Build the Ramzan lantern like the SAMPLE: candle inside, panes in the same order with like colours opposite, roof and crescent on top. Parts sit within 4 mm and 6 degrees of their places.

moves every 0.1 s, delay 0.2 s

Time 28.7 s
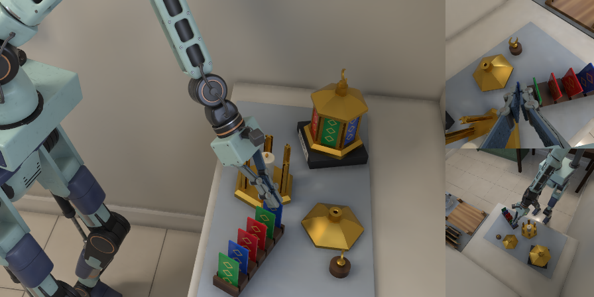C544 R525734452550580467446500416003e448608506

hold
hold
R500491500
R500480500
R500469501500498500500
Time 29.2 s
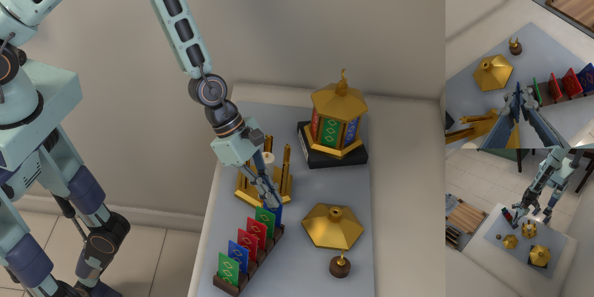C544 R526733451550580467446500416003e447607506

R500463502500495500500
R499462507500489500500
R498465511500484500500
R498468516500481500500
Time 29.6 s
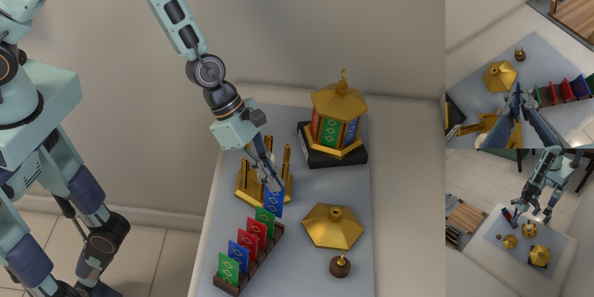C544 R525717453553580471453500412003e436595498

R497473521500481500500
R497477525500481500500
R496481529500480500500
R495487531501480500500
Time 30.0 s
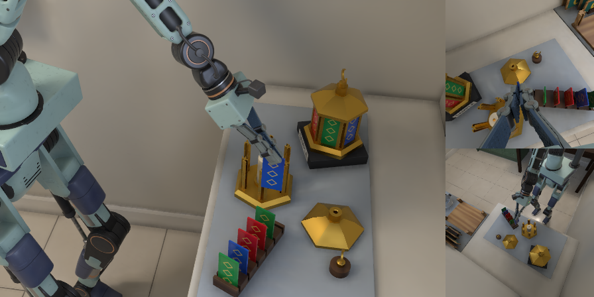C544 R524705461558580486479499402003e422586481

R495491533501481500500
R495493535501481501500
R495495537501480501500
R495495535501481500500
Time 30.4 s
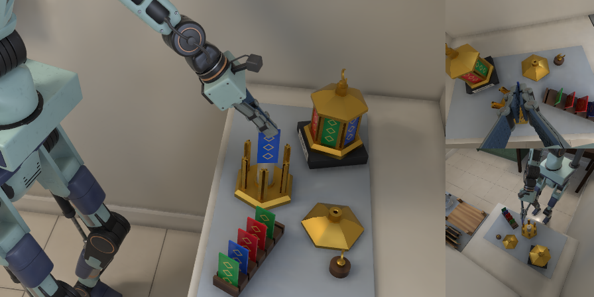C544 R521700475559581503508498400003e414585466

R494497535501482500500
R494500534501486500500
R495504529501490500500
R498508519
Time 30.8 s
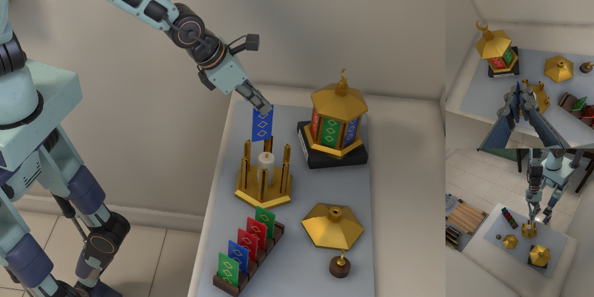C544 R519698490556581518533499406003e413588456

R500509506
R500507501
R500503500
hold
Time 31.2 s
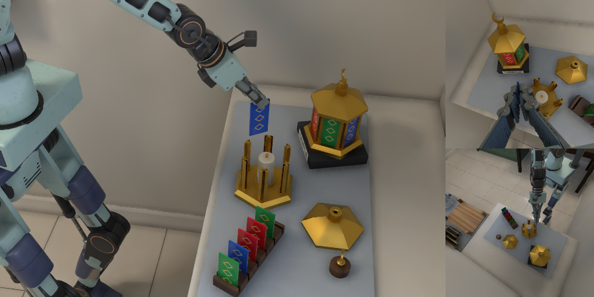C544 R518702495555580521537499407003e415589457

hold
hold
R500503500
R500505500
R500506500
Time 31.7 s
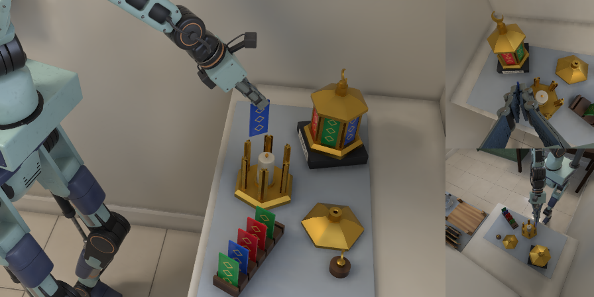C544 R518702495555581521537499407003e416589457

R500506500
R500506500
R499506500
R499506501
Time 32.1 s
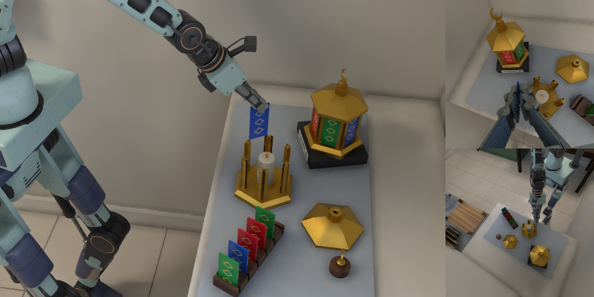C544 R518705495555581521537499407003e418589458

R500507500
R500513500
R500520499
R500527499501500500500
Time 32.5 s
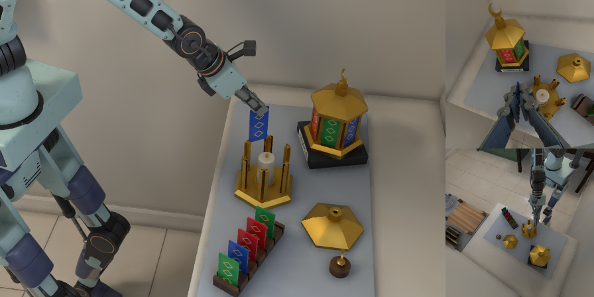C544 R518708495555581521537499407003e421590460

R500532499
R500532499
R500528500
R500522500
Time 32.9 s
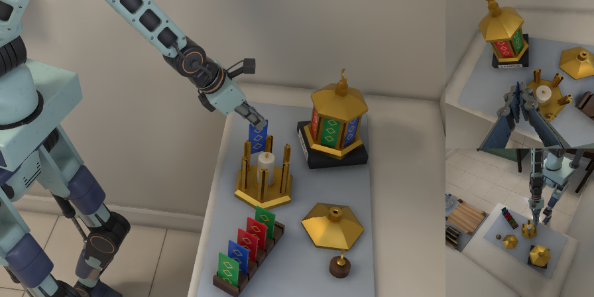C544 R518721495555580523538500407003e430594465

R500516500
R500509500
R500506500
hold
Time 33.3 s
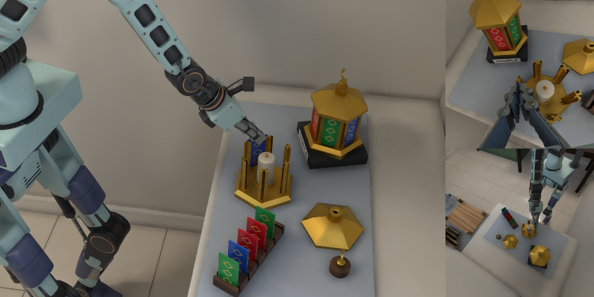C544 R518730495555580522537500407003e436598469

hold
hold
R500500499500500500510
hold
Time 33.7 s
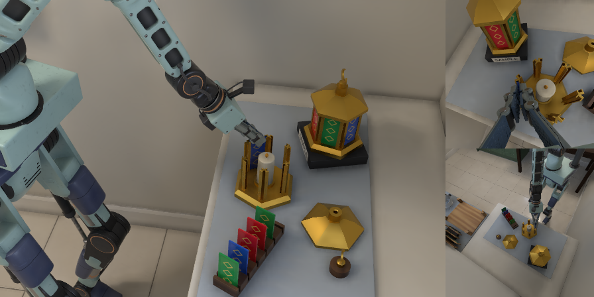C544 R518731495555580522537500407003e437598469

R500500500
hold
R500495500
R500486500
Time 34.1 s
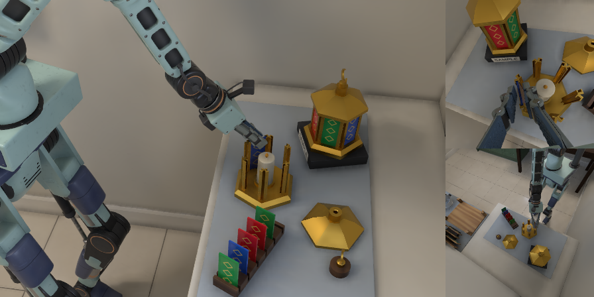C544 R518731495555580522537500407016e437598469

R500480495500502500500
R499478486500505500500
R499483479500509500500
R499492474500514500500
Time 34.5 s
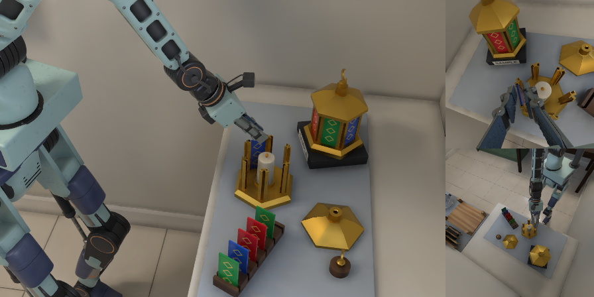C544 R518723492556580520534500406016e430594467

R499499473499518501503
R500500472499519501503
R500499472499518500500
R499499471499519500500
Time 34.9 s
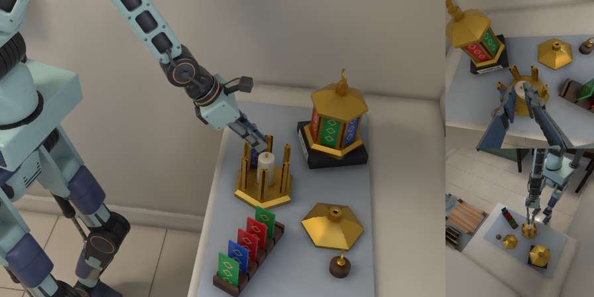C544 R518721479559581504507500400019e429590476

R499499472499519500500
R499499472498518500500
R499500471498519500500
R499501473499519501500
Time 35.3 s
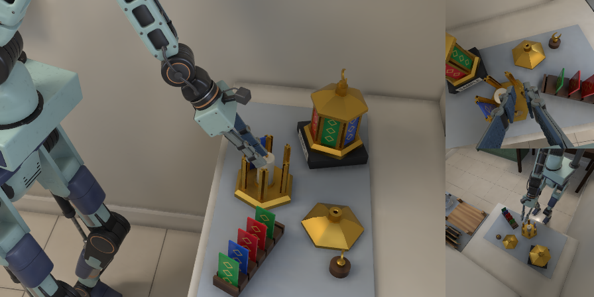C544 R517721468558581488482499402019e430590487

R499501472499518501503
R498501471498518500500
R499503473498516500500
R501506476499512500500
